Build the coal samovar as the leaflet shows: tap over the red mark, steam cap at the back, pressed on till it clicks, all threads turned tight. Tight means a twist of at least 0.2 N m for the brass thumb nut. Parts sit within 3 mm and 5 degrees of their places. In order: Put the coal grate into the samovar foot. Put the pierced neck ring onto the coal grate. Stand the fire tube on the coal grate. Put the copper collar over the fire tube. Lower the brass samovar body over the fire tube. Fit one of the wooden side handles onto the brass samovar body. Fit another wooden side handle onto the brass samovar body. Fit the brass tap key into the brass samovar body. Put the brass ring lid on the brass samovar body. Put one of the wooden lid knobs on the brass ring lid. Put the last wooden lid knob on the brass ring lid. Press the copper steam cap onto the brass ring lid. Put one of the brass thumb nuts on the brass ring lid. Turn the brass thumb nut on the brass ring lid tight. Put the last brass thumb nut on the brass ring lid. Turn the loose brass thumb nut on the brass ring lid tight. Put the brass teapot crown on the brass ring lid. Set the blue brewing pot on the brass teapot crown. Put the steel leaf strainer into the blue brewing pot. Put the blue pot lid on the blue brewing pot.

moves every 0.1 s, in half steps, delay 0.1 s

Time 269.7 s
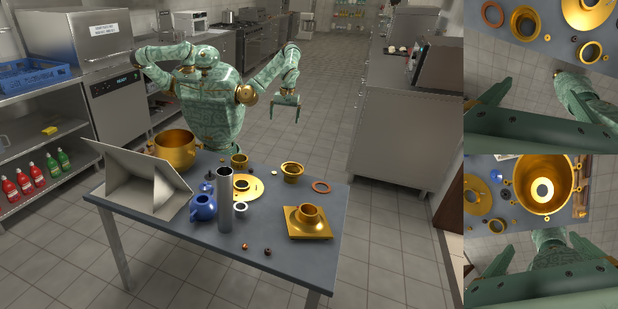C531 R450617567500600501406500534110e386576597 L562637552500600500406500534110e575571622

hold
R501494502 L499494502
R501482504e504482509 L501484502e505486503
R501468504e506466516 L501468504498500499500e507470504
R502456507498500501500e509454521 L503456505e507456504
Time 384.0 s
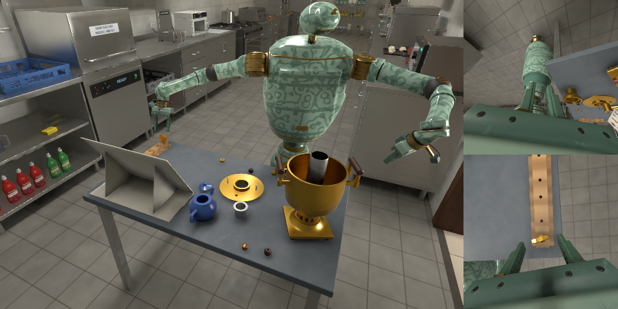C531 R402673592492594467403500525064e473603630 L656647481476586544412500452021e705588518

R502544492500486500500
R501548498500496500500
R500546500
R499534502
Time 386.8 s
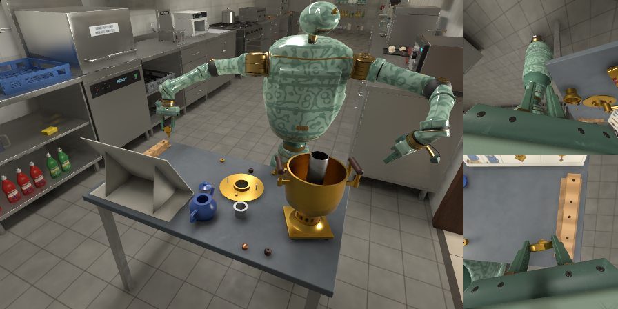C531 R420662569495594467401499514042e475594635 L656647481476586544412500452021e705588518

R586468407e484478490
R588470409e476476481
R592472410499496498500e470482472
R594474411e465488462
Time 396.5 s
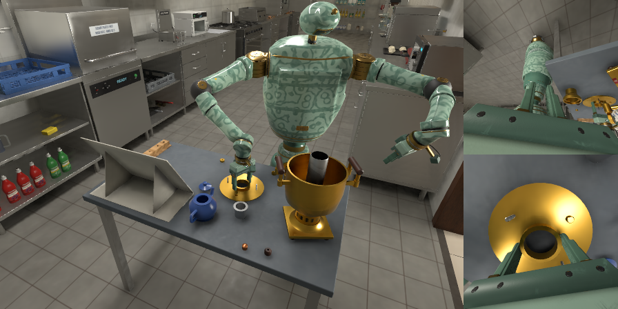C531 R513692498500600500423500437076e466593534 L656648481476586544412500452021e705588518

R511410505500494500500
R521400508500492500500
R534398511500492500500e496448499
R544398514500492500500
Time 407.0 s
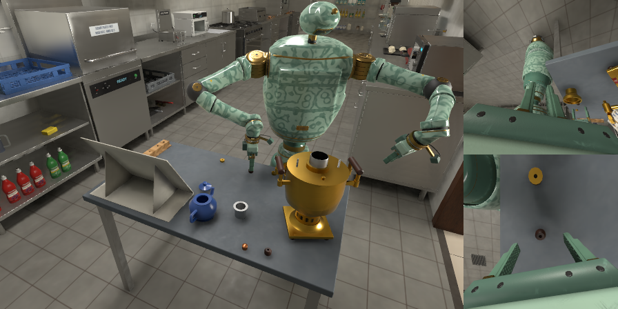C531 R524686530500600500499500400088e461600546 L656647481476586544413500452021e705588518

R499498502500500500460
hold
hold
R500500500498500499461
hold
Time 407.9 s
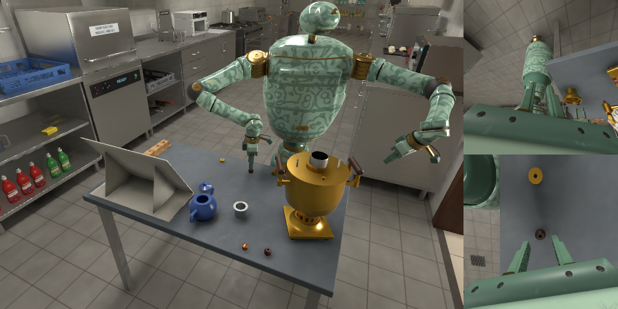C531 R524687530500600499499499400044e461600546 L656647481476586544412500452021e705588518

R502548501
R502540501
R500524500
hold
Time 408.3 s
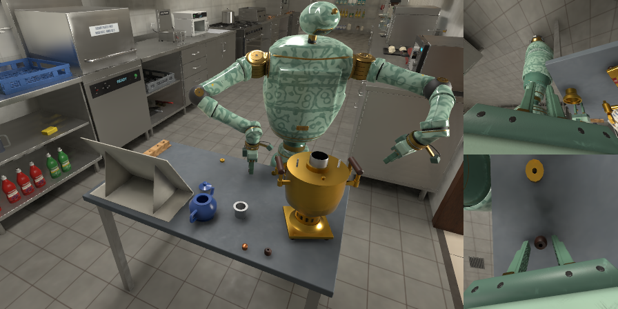C531 R525697530500600500499500400044e464605545 L656647481476586544412500452021e705588518

hold
hold
R502498501500500500460
R502498501500500500460
R500500500500500500468
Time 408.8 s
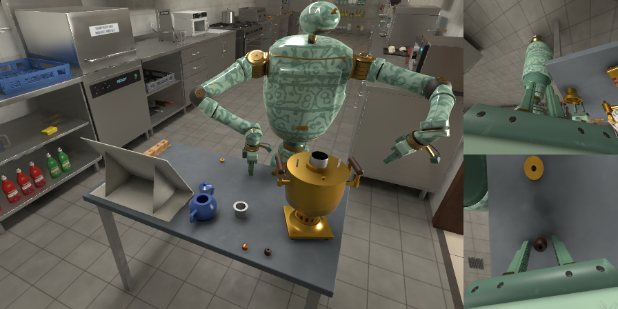C531 R525697530501600500499500400022e464605545 L656647481476586544413500452021e705588518

R499500502
R500486500e497488495
R501460498
R506430485
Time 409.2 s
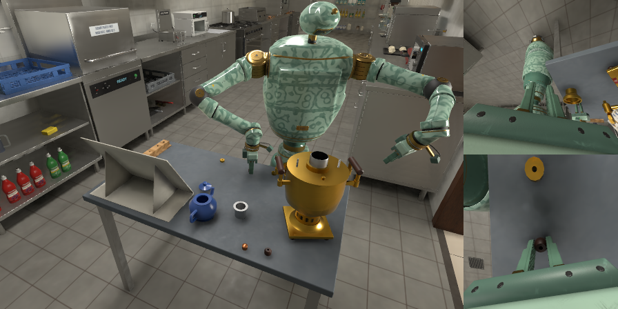C531 R525695530501600500499500400022e463603544 L656647481476586544412500452021e705588518

R513408466
R520396447
R526396432
R530398423
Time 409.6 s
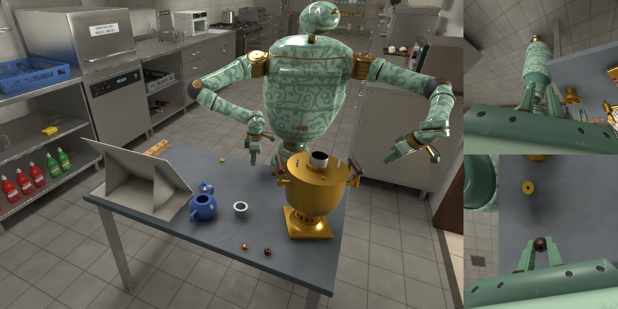C531 R528675521501600499499499400022e463593539 L656647481476586544412500452021e705588518

R532400417
R534402416
R535406414
R535408412
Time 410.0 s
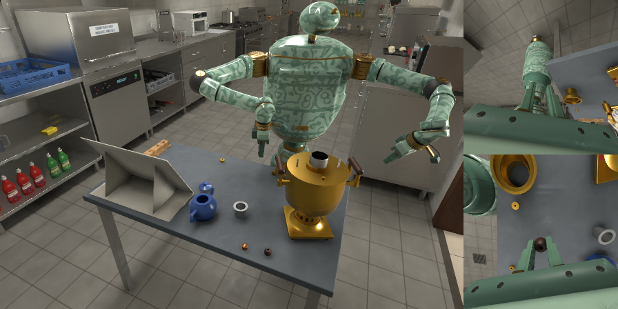C531 R534657506500600500499500400022e468584530 L656647481476586544412500452021e705588518

R533410412
R534412410
R536414410
R536416408
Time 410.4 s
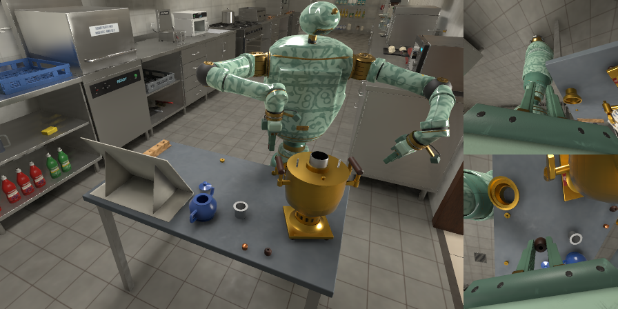C531 R542635484500600500499500400022e481570518 L656647481476586544412500452021e705588518

R537418406498502499500
R537422404
R537430404498500499500
R532454417
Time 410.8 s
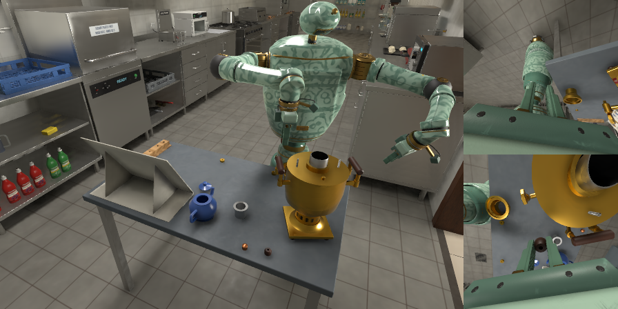C531 R550618464501600501499501400022e497563510 L656647481476586544412500452021e705588518

R523486436
R513504460
hold
hold
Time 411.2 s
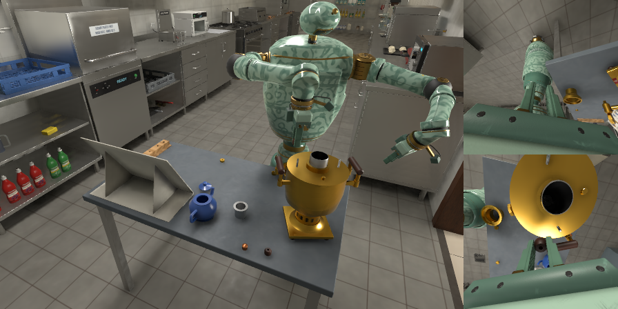C531 R555615452501600500499500400022e507563506 L656648481476586544412500452021e705588518

R498502501
hold
R501506488
R500514467
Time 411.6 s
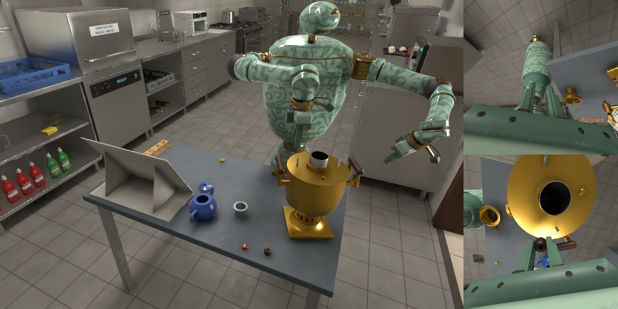C531 R555615451501600500499500400022e507564506 L656647481476586544412500452021e705588518

R500520452
R502522453
R500516467
R500506485
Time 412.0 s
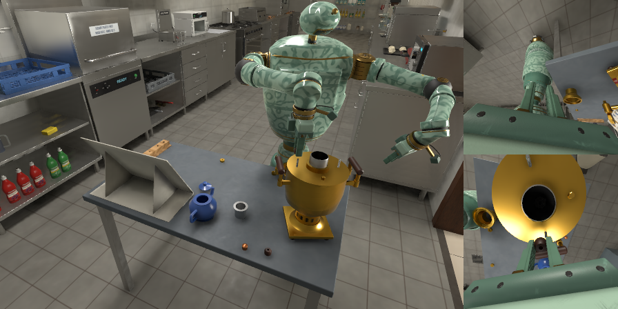C531 R555619442501600501499501400022e517568503 L656648481476586544412500452021e705588518

hold
hold
hold
R499508502
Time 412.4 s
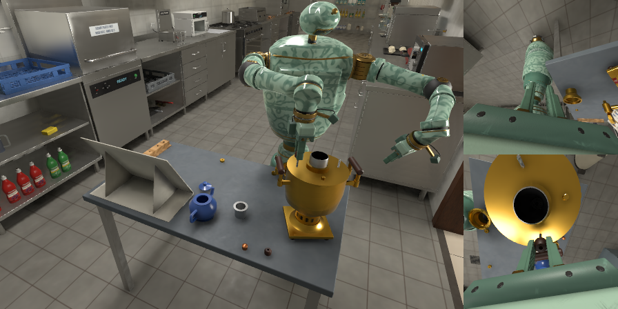C531 R555620441501600500499500400022e517568503 L656647481476586544412500452021e705588518

R499516502
R499512502
hold
hold
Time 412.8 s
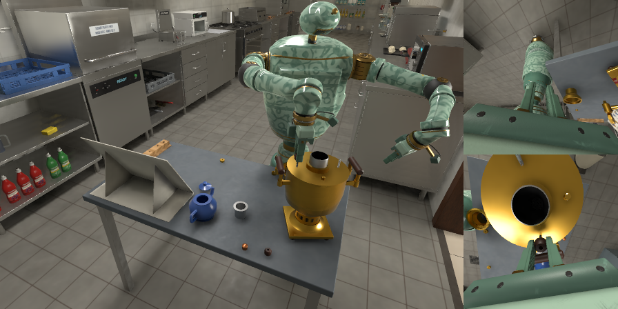C531 R555622441500600500499500400022e517570503 L656647481476586544412500452021e705588518

R499516502
R499532502
R500534500
R500524500
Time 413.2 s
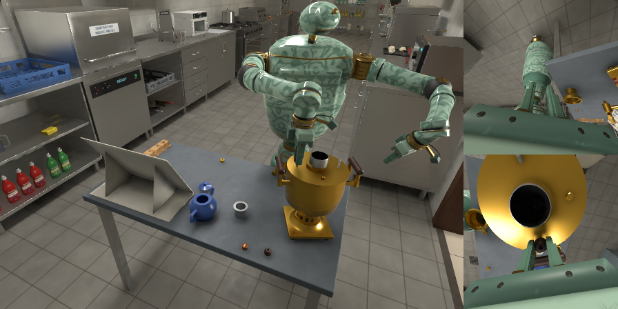C531 R555627441501600500499500400022e516573503 L656647481476586544412500452021e705588518

R499512502
R499502502
hold
hold
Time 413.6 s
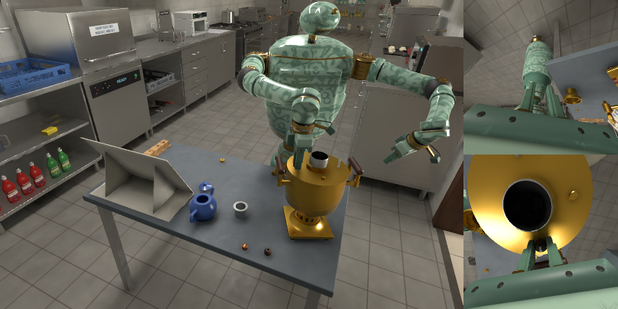C531 R555629441501600500499500400022e516574503 L656647481476586544412500452021e705588518

R502500501500500500513
hold
R499500502
hold
hold
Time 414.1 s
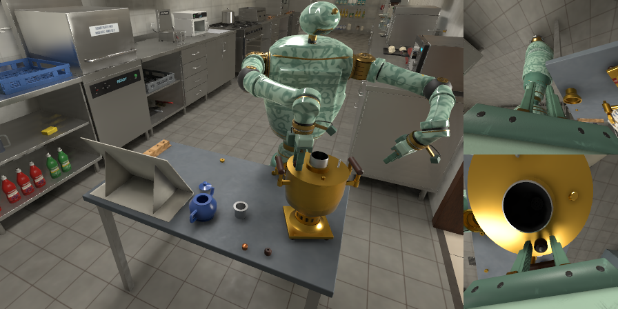C531 R555629441500600500499500400035e516574503 L656647481476586544412500452021e705588518

hold
R500472500e504478501
R495448503501504498500
R477438508498520491500
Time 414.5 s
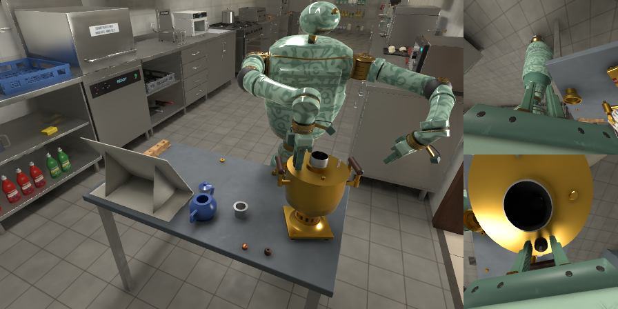C531 R555626441501600500499500400035e516570503 L656648481476586544412500452021e705588518

R450448510498536483500
R419460500494552474500
R403472485492562469500
R406482455489566470500
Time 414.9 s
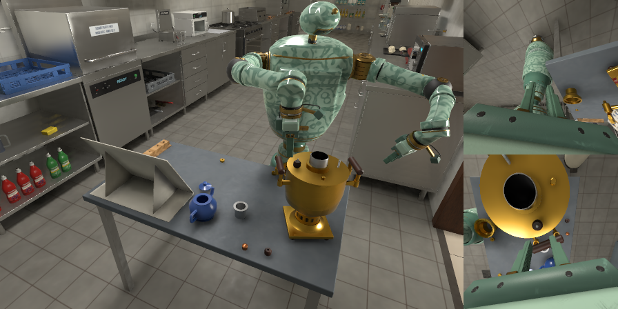C531 R543616441514599494469499405035e497567509 L656647481476586544412500452021e705588518

R427492423486566474500
R461502397481564477500
R488512389478562480500
R503518408479552484500e547514479
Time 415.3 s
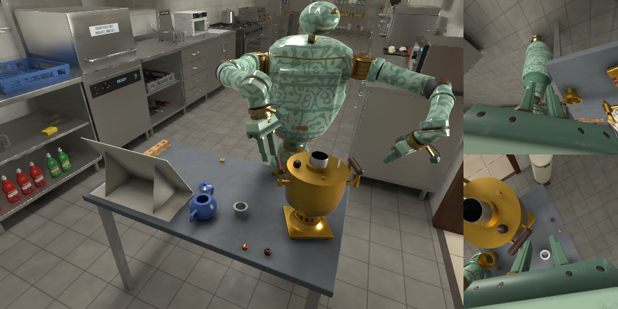C531 R530615424526593474428500431035e500571507 L656647481476586544413500452021e705588518

R509518434482538489500
R507510465489522495500
hold
hold
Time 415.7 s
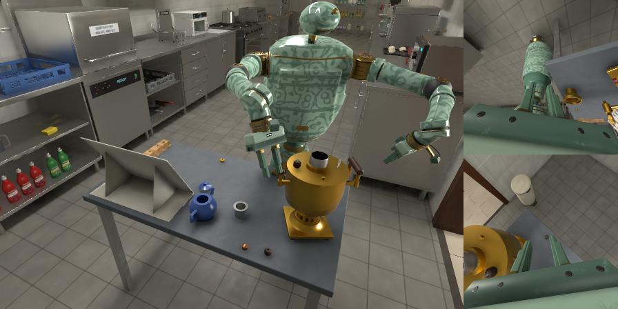C531 R531618412524588460414501450035e505572505 L656647481476586544412500452021e705588518

hold
hold
hold
R500500500
hold
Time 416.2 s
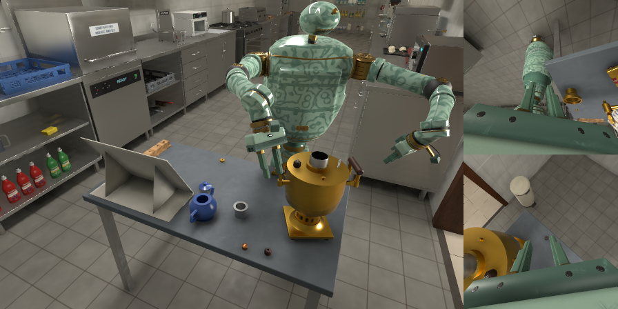C531 R531618412524588459413500450035e505572505 L656647481476586544413500452021e705588518

hold
R500500500
hold
hold
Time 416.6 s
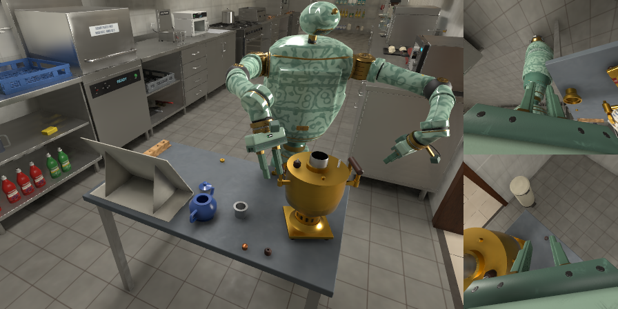C531 R531618411524588459413500450035e505573505 L656647481476586544412500452021e705588518

R501504502 L499504502
R501516502e493530496 L499514502e502512499
R500532500e487558493 L500530500e505526495
R499548498e484572492 L501544498e506540493
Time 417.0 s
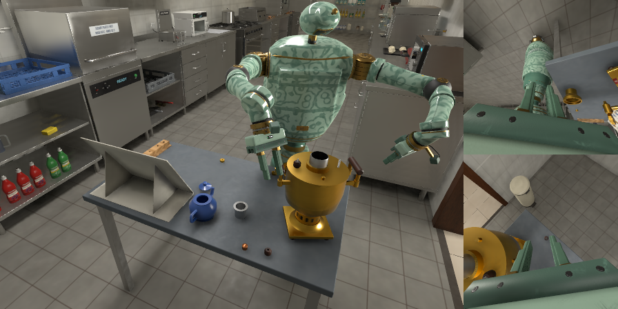C531 R532620412524588459414500450035e505575505 L656649482476586544412500452021e705589518

R501552498502500501500e486570492 L501548498e505544495
R500548500e486566492 L499546502e505544495
R499542502e484562492 L499542502e508544494
R500538500e481558493 L500538500e508544494
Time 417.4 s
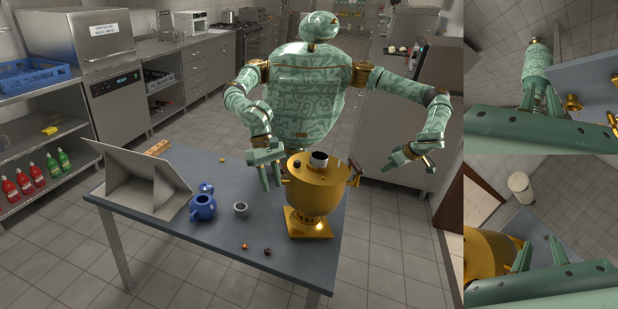C531 R531631411524589460414500450035e502590503 L656659481476586544412500452021e706598517

R500542500e482560491 L499540502502500501500e508544494
R500542500e482564491 L499542502e508546494
R499544502e484566492 L500544500e507546496
R501540502e484562492 L500540500e509544496
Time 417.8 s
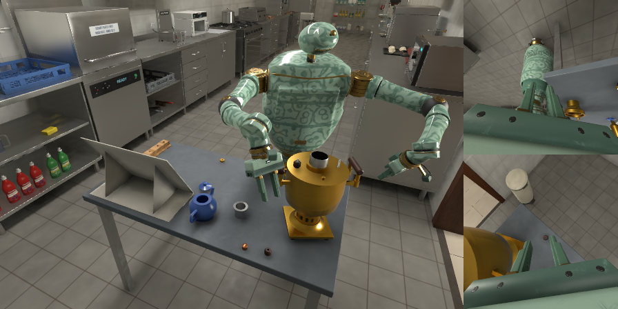C531 R531641411523589460413500450035e497607501 L656670481476586545412500452021e709610515

R501536502e484560492 L499536502e509542496
R501526502e484556490 L499530502498500499500e511542497
R499514502498500499500e489542493 L499518502e510528501
R499500502e496520499 L501504502e504512501
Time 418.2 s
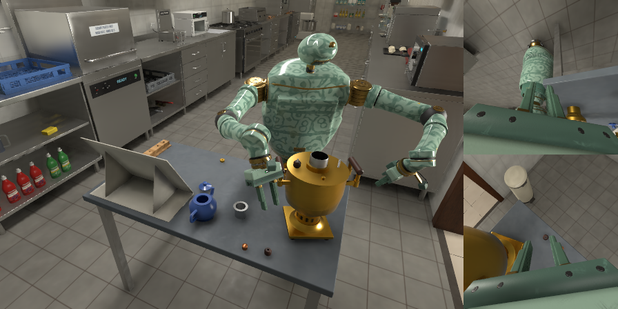C531 R531649411523588460413500450035e493619499 L656677481476586544413500452021e711618515

Re502504501
hold
hold
hold
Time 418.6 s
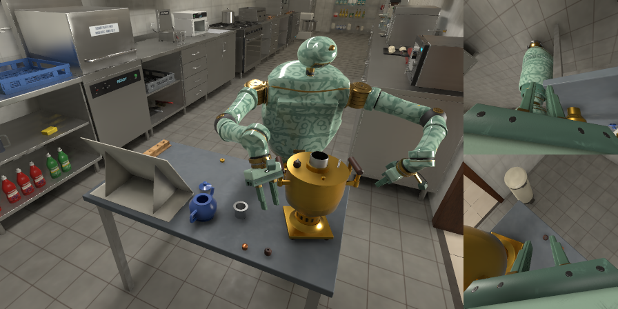C531 R531648411524588459413500450035e494619499 L656677481476586544413500452021e711618515

R493504478
R486512457
R480530460 L500500500
R474548481
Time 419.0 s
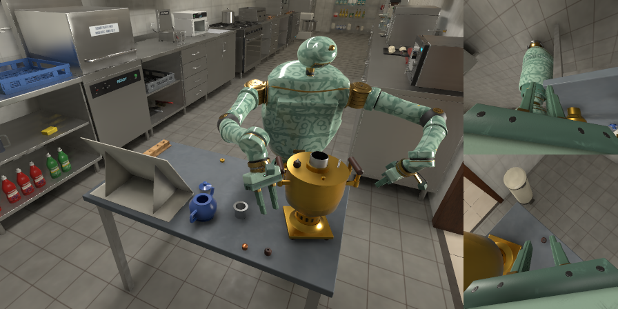C531 R530650406524588460414500450035e500618496 L656677481476586544412500452021e711618515

R480572520500502500500
R491592551
R507606552
R516608533
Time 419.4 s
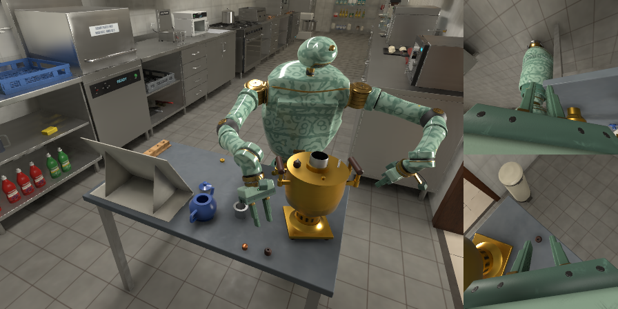C531 R526667411523588459413500451035e492630502 L656677481476586544412500452021e711618515

R521594508
R517570492
R510536492
R502512499
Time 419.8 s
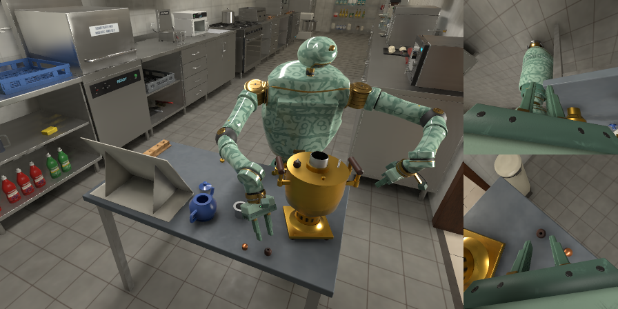C531 R530685412524588460413501450035e496637503 L656677481476586544413500452021e711618515

R500500500
hold
R502502499500502500509
R506520491
